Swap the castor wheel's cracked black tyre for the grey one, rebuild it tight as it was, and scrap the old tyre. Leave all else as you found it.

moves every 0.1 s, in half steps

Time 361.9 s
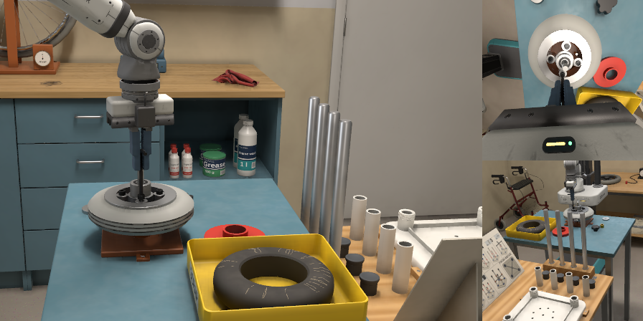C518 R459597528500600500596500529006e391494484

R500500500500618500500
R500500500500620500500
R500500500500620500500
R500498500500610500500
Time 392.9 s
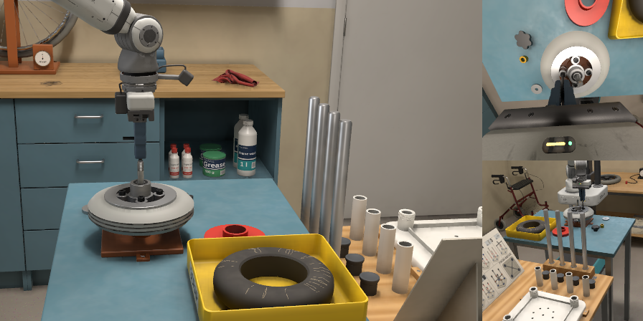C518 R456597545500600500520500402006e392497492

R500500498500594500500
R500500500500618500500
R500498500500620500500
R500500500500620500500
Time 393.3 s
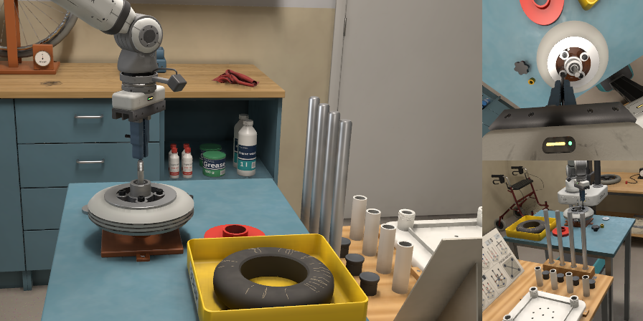C518 R456597545500600500448500414006e392497492

R500500498500620500500
R500500500500620502500
R500500498500620502500
R500500498500620500500
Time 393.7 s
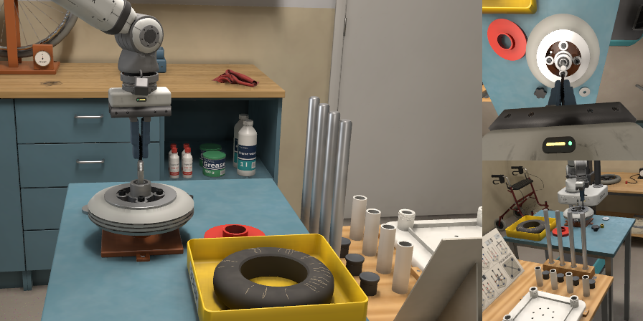C518 R456597545500600500402500482006e392497492

R498500498500620500500
R500500500500620500500
R500500500500622502500
R500500500500622502500
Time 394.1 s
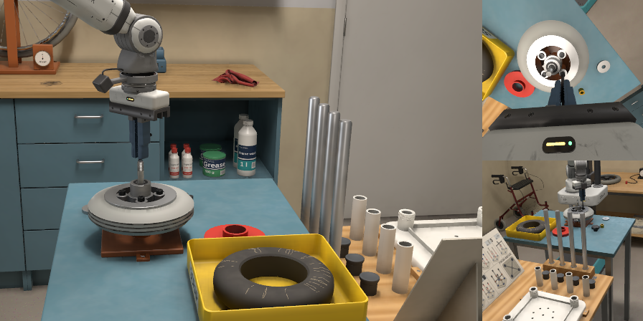C518 R456597545500600500422500563006e392497492

R500500500500620500500
R498500500500620500500
R500500500500620500500
R500500500500620500500
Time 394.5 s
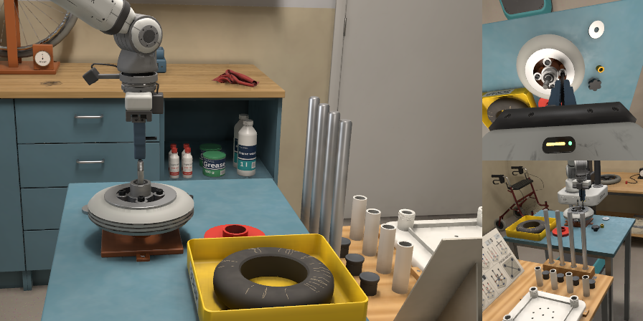C518 R456597545500600500497500600006e392497492

R500500500500620500500
R500500500502622500500
R500500500502622500500
R500500500500620500500
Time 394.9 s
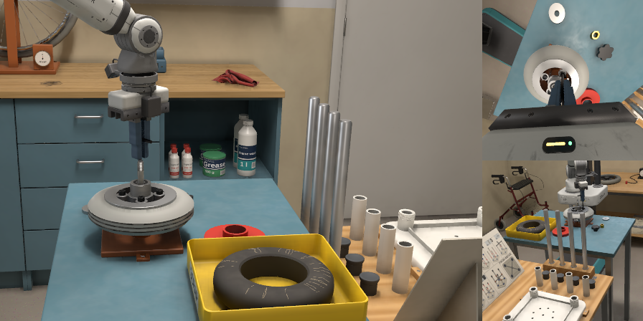C518 R456597545500600500574500568006e392497492

R500500500500620500500
R500500500500620500500
R500500498502620500500
R500500500500620500500
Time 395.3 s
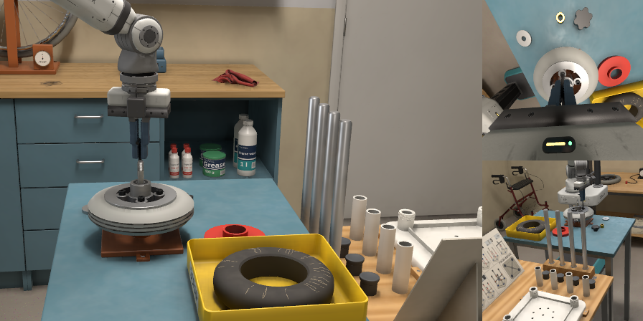C518 R456598545500600500599500489006e392497492

R500498500500614500500
R500492500500574500500
R500486498500522500500
R500486500500458500500
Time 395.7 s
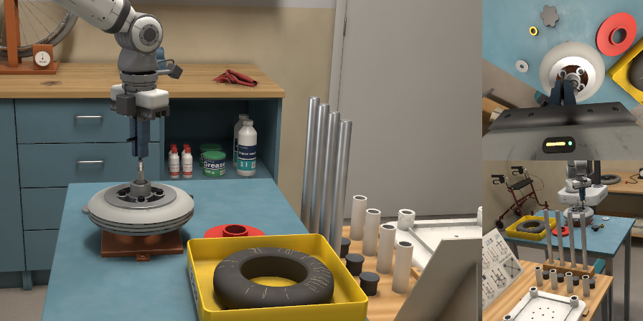C518 R456596545500600500580500441006e391497492

R500494500500410500500
R500500500500386500500
R498500500500380500500
R498498500500380500500
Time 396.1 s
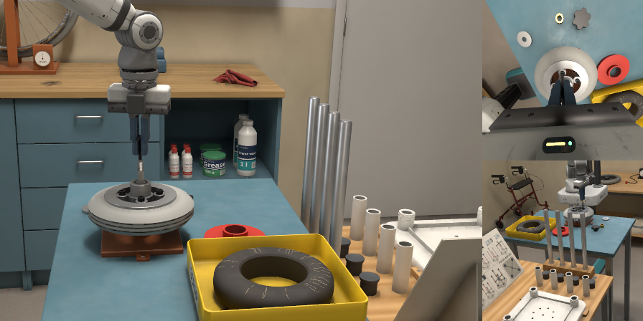C518 R456596545500600500600500509006e391497492

R500500500500380500500
R500500500500380500500
R500500500500380500500
R500500500500380498500
